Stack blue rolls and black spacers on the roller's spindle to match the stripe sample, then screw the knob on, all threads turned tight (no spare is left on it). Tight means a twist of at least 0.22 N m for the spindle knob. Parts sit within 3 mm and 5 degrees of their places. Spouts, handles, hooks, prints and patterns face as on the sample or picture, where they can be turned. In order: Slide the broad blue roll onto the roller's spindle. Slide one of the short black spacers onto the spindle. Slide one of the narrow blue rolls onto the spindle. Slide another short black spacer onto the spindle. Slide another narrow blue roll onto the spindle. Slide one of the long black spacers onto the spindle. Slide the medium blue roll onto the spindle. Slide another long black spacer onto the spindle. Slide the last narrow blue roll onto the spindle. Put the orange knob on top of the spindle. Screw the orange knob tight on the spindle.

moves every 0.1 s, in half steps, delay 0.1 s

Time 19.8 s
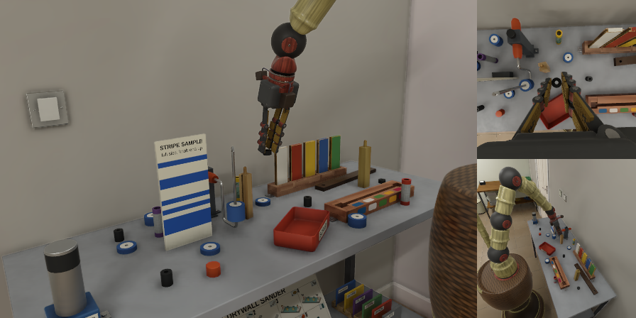C515 R515552500480594527580499561022e600415450

R435446438499480502500
R441454443499482502500
R447462449498486501500
R456474459500488500500
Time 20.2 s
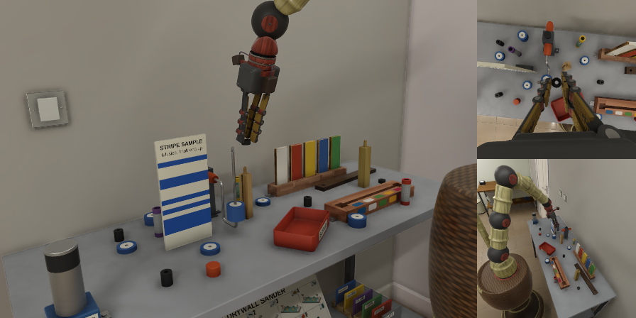C515 R503543488477594524572500570022e599414446

R467486468500490500500
R481498481499494502500
R493504490499496502500
hold
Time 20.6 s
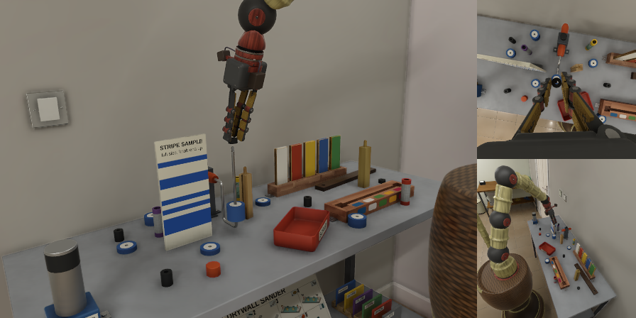C515 R496541482475594523568500574022e597415444

hold
hold
hold
R502498499
hold
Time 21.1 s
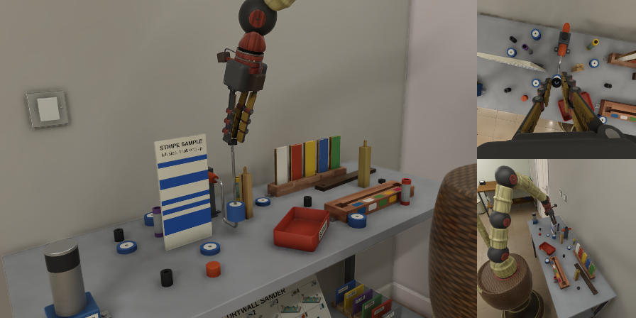C515 R496542482475594522567500574022e596415444

R502500501
R502504501
R504506501
R504508499
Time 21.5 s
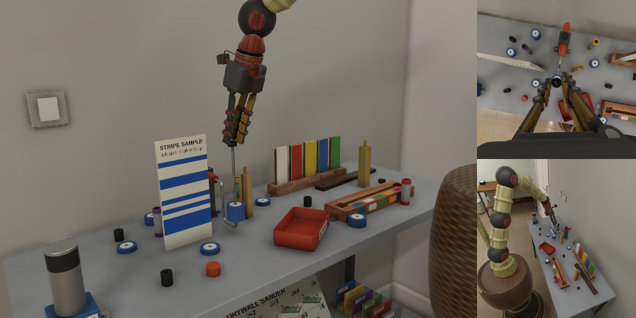C515 R496544482475594522567500574022e595416444

R504508499
R502508499
R502506499
R504506501
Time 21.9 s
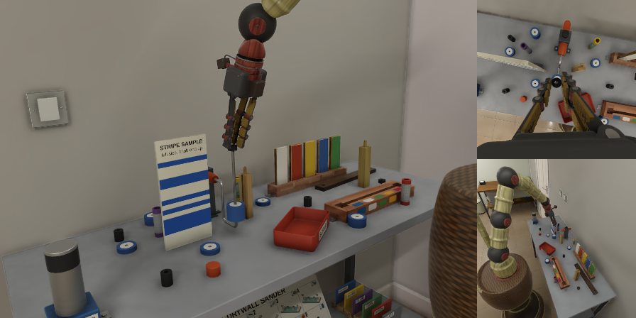C515 R496546482475594523567500574022e594416445

R504508501
R504506499
R502502499
hold
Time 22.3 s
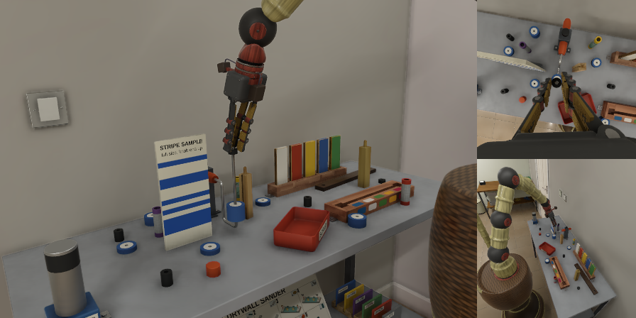C515 R496548482475594523567500574022e593417445

hold
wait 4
R502494501
hold
hold
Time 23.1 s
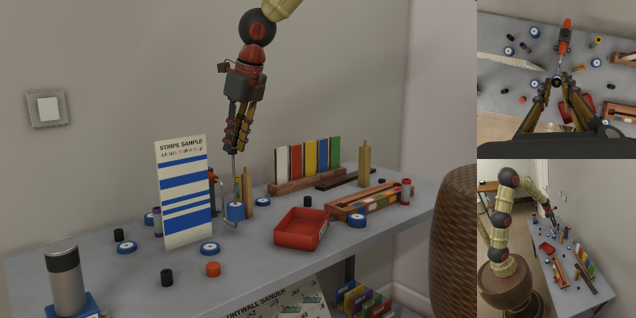C515 R496548482475594522567500574022e593417445

hold
R504506499
R504516499
R504536499
R504552501
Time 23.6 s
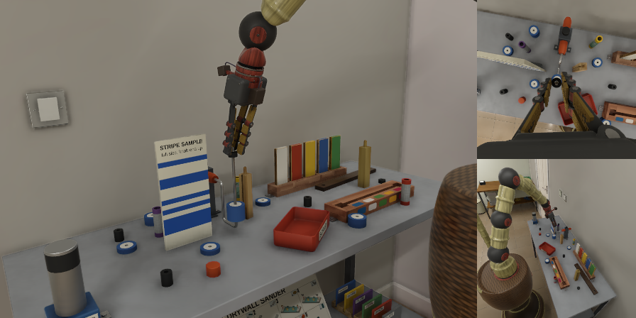C515 R496552482475594522567500574022e591418446

R502570501
R502578501
R504580499
R506574498
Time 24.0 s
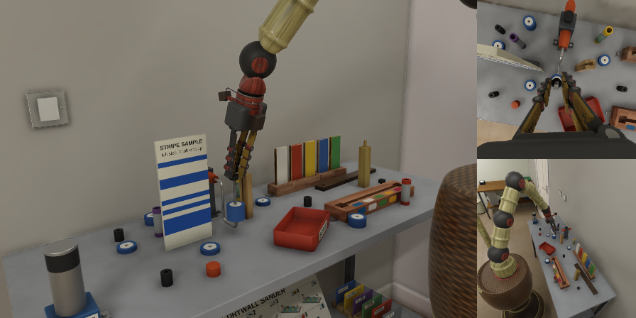C515 R496569482476594522567500574023e581426448

R506560498
R504546499
R504528501
R504516501
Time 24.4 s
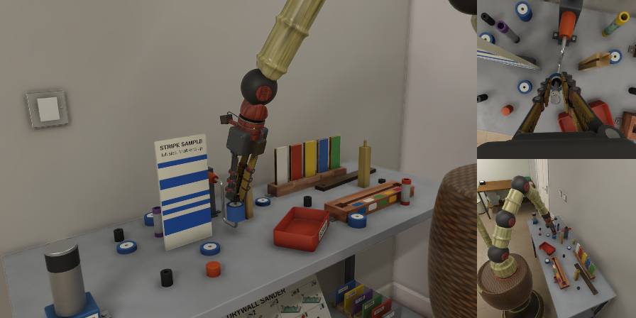C515 R496581482475594522567500574022e575431450

R504504499
R504500499
hold
hold
R504498501500500500515
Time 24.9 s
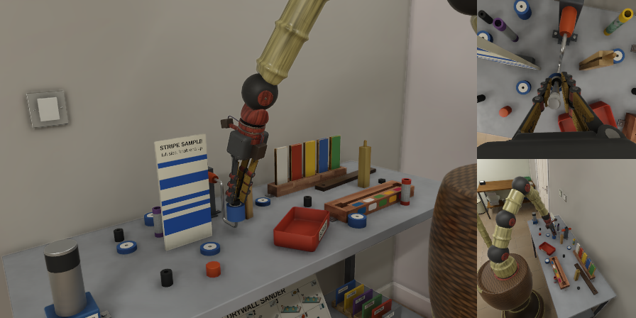C515 R496582482475594522567500574022e574432450

hold
hold
hold
hold
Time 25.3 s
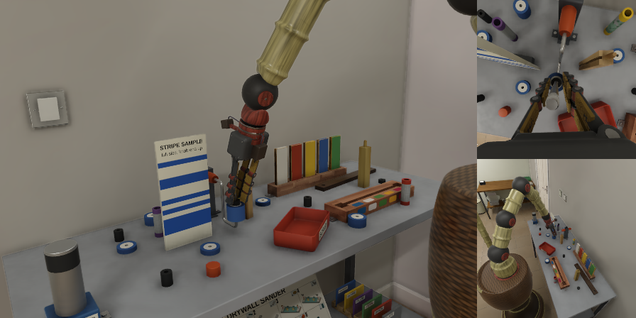C515 R496582482475594522567500574033e574432451

hold
hold
hold
R512494490
R522492476
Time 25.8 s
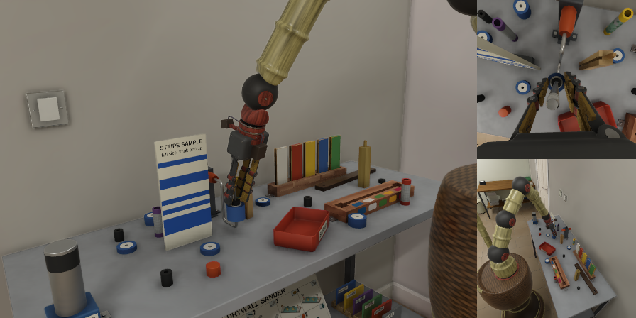C515 R497582482475594522567500574038e575432450

R534488454
R537486436500498500528
R516488428502492499500
R487494429500486500500
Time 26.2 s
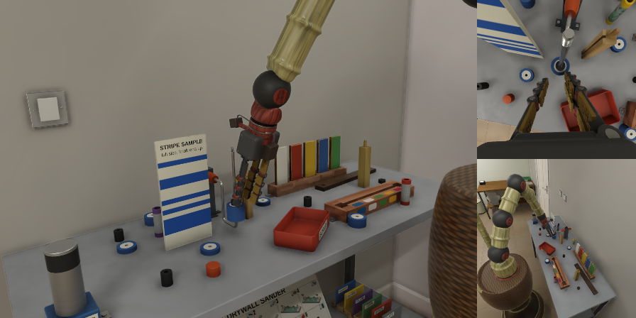C515 R502580469474594522565500576038e578428443

R455506434500482500500
R433516445501482502500
R434538462500486500500
R445552479499490502500
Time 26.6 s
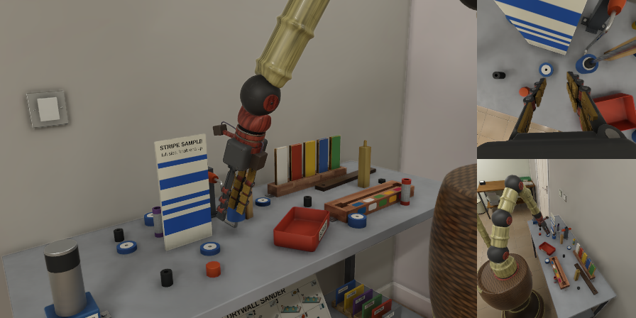C515 R490584457472594520556499583056e570434438

R462554493499494502500
R478546503499496502500
R491532505
R497518505
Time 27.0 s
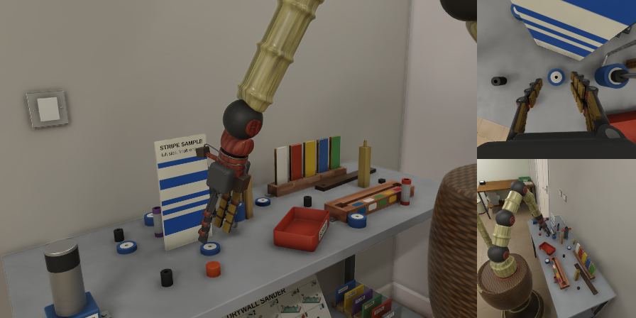C515 R483595457471594518553500585066e562443439

R501506502
hold
hold
hold
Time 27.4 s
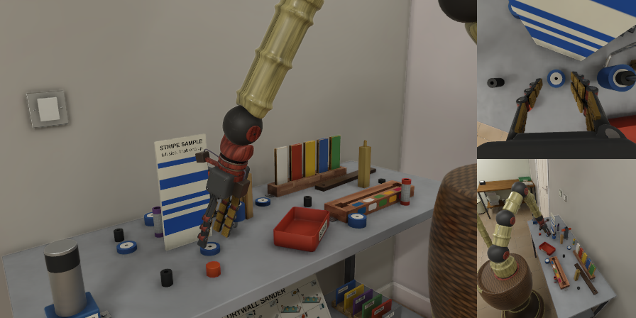C515 R483596457471594518553500585066e561444439

R501504502
R497512503
R495518504
R495520504502500501475
R497516503
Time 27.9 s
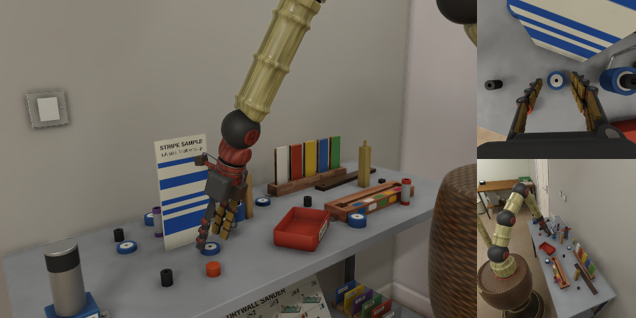C515 R481600458471594518553500585065e559447439

R500508500
hold
hold
hold
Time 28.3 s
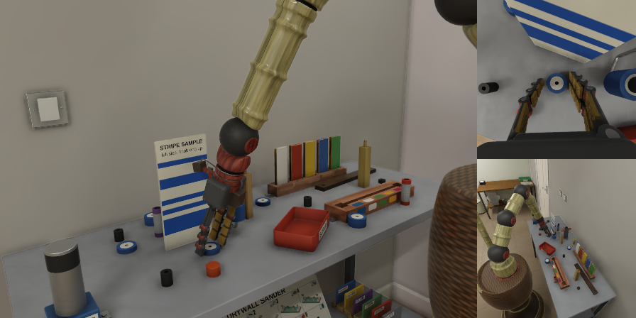C515 R480602458470594519553500585052e558448439

hold
hold
hold
R508486498
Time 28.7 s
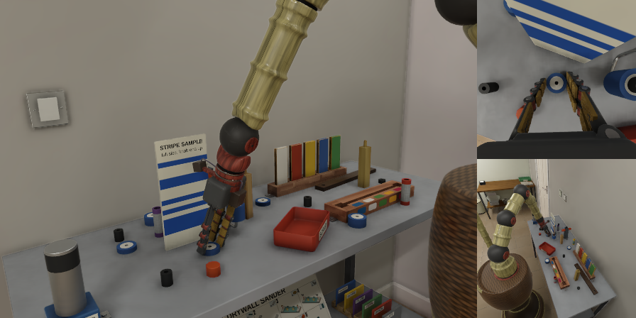C515 R480602458470594519553500585046e558448439

R511472496500498500500
R519448492
R528428487
R529410487
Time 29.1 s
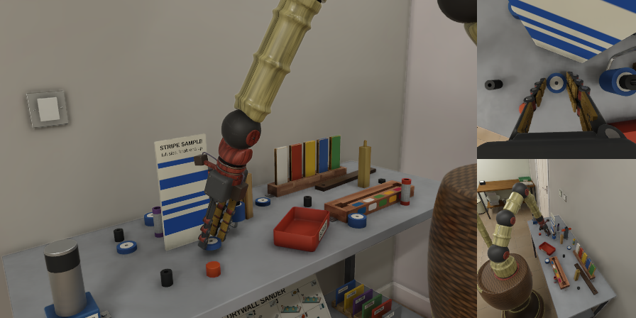C515 R482596457470594519552500585046e562444439

R533402490
R532398494
R529398499498502499500
R527398506
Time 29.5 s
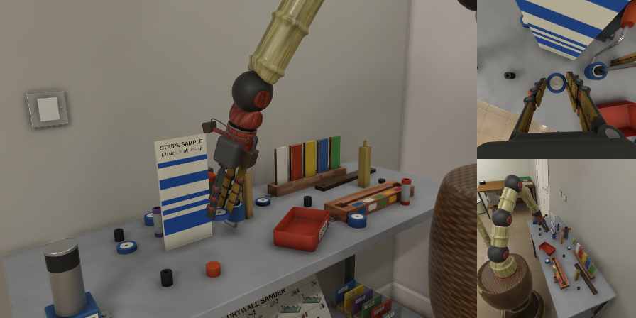C515 R489574455469593519552500585046e579426437

R526398515499504498500
R521400529499506498500
R519404540499508498500
R511412555500512500500
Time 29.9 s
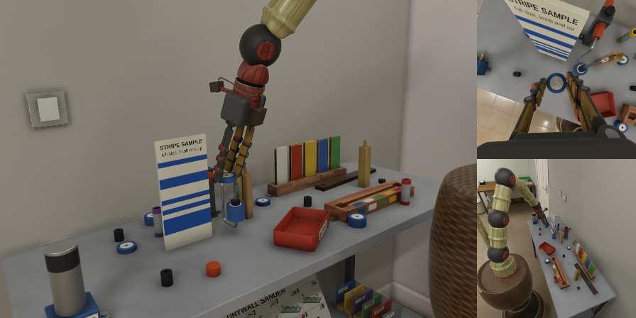C515 R494552460470594519555500584046e593416437

R506424567502514499500
R503448570502514499500
R504468568500514500500
R509494556500510500500
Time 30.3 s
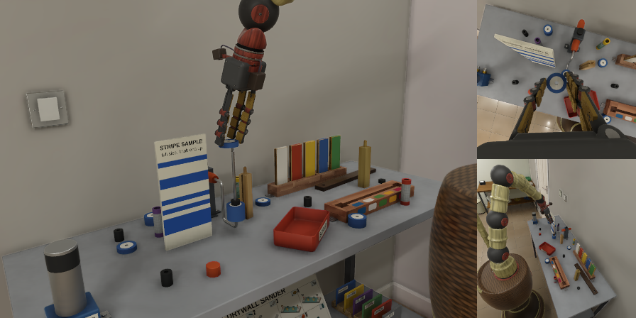C515 R494539474473594522563500578046e598414441

R513508542502508501500
R514514525502506501500
R510510512
R507504504500502500500
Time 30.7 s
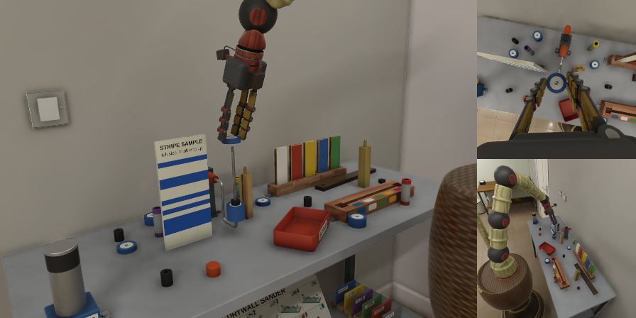C515 R496541482474594523567500574046e597415443

R504500501
hold
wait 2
R502498499
R502502499
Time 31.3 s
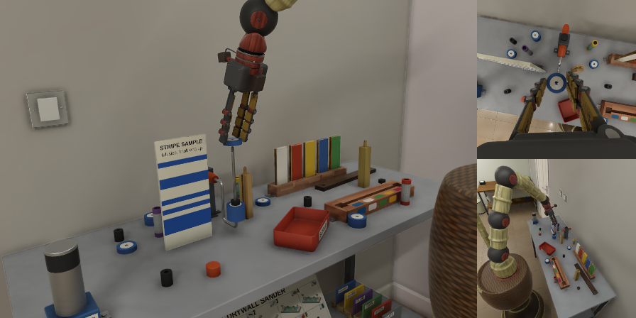C515 R496542482474594524567500574046e597415444

R502506501
R502508501
R504508499
R504506499
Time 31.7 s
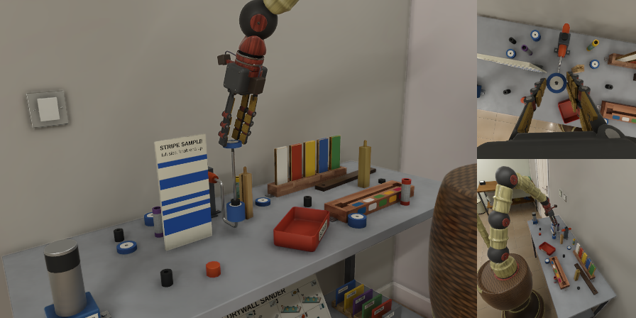C515 R496544482474594524567500574046e595416444

R504506499
R504506501
R504508501
R502508499
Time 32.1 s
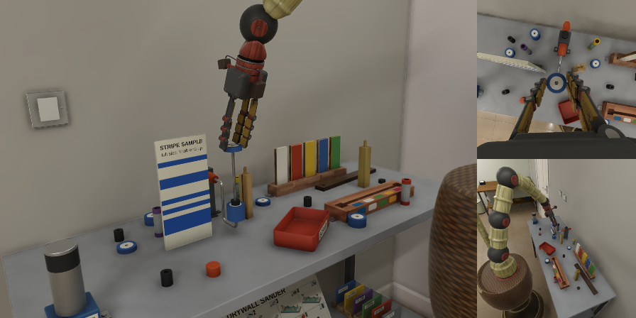C515 R496547482474594524567500574046e594417445

R502504499
hold
hold
R504504499
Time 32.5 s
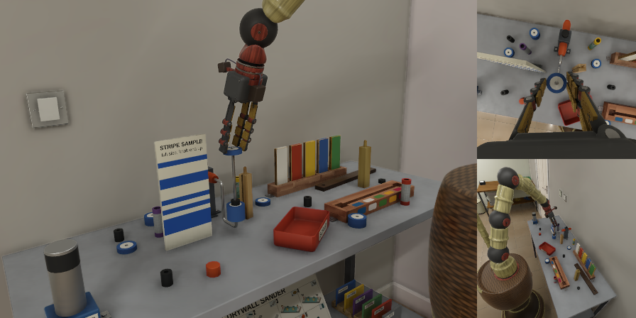C515 R496548482474594524567500574046e593417445

R504516501
R504532501
R502546499
R504564499
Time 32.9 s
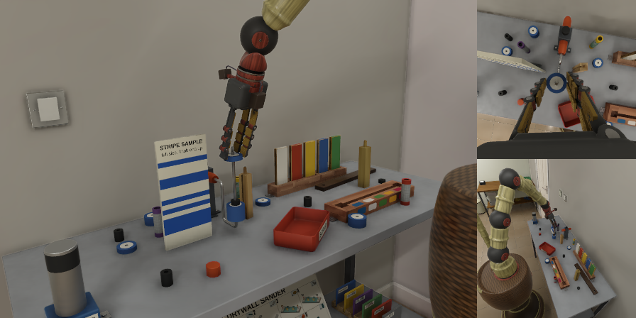C515 R496553482474594524567500574046e591418445

R502572499
R504574501
R504566501
R504554499
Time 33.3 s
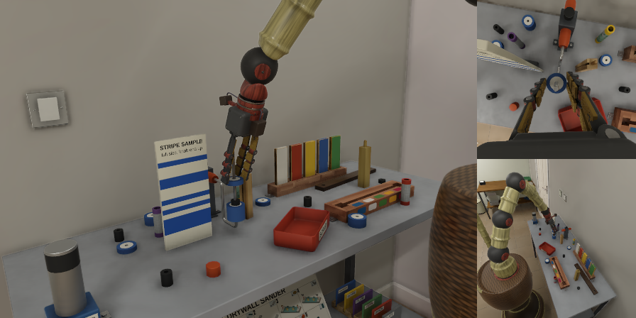C515 R496570482475594523567500574046e582425448

R504540499
R504528499
R504514499
R504504499
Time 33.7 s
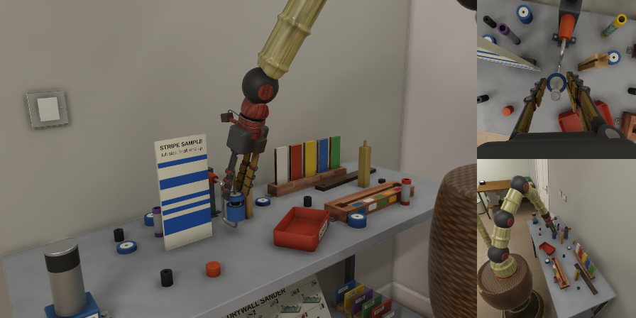C515 R496579482474594523567500574046e577430449

hold
hold
R502496501500500500515
hold
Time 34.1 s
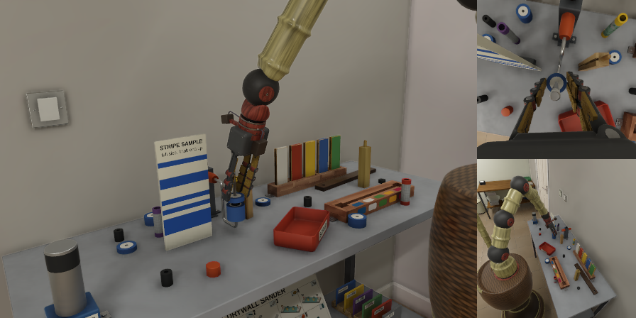C515 R496579482474594523567500574046e576431449

hold
hold
hold
hold
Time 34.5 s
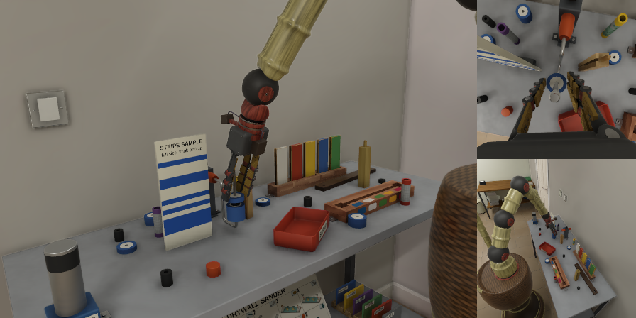C515 R496579482474594523567500574053e576431450

hold
hold
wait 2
R514496491501496502500
R526492484502492501500
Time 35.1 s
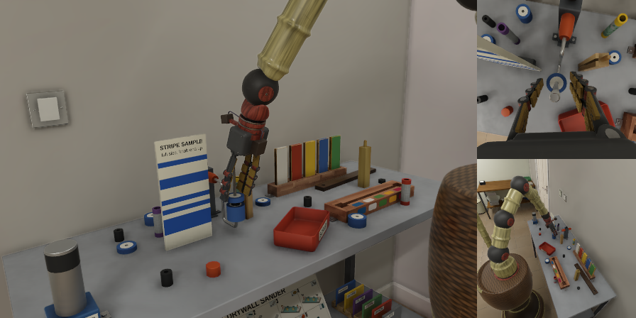C515 R496579482474594523567500574061e576431450

R551486474503488503500
R571484472504486505500
R585484484504486505500
R589484498504488507480
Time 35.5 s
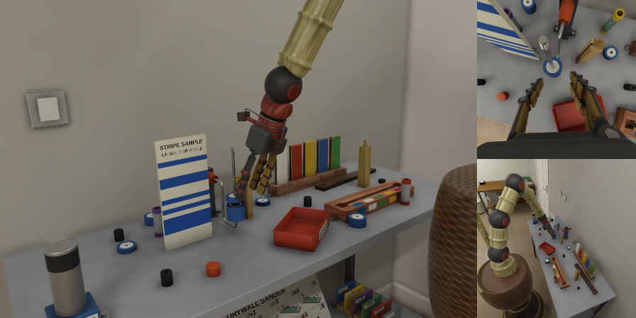C515 R510576477469592523559500581061e588425446

R587488511504492507500e568488498
R583490518504496505500
R578492524503496503500
R585490537505498503500
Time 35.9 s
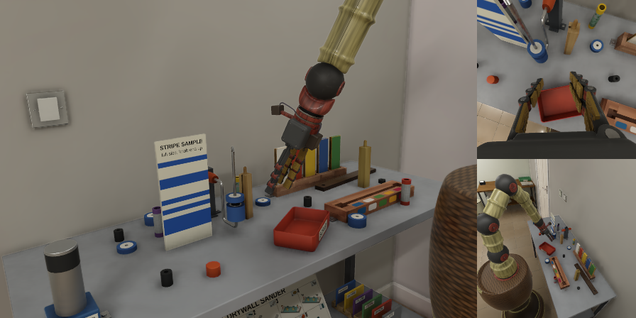C515 R526574480463590524555501583058e601423446

R592490547504500505500
R594490555503504503500
R593490559502504501500
R586492563502506499500
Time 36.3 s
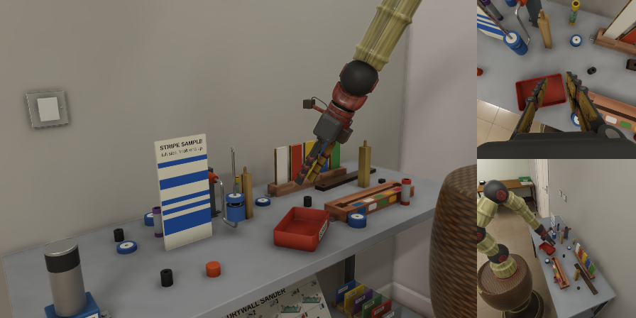C515 R545572491460588526556501583041e621425444

R585492566501508498500
R586490568499508498500
R586490568499508496500
R588492567498508494500
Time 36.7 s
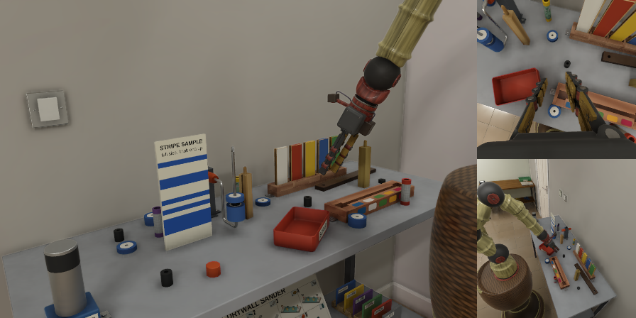C515 R563571505462588527559501580041e631424444

R586492568498508494500
R586492570498510494500
R586492570498510492500
R586492570496508493500
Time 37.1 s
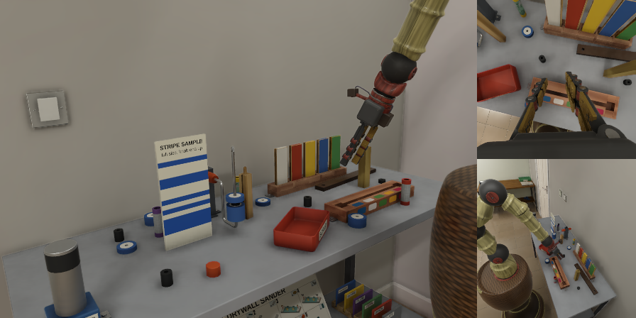C515 R581570520466590527564501577041e633420451

R586492570496508493500
R586494570496508493500
R584498568496508493500
R582506571496506493500
